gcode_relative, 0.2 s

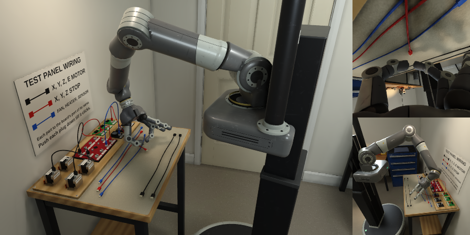R 472 53 41, -51 10 -85, -37 -92 12, 9, tips 0 -17 158, 30 124 157, 0 15 160, -30 125 157. Base. Camera -155 898 694, 43 -78 -45, -88 -48 -1

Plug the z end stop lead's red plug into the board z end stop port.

G91 G1 X0.3 Y-0.1 Z0.2 A0.0 B0.0 C0.0 S8.8
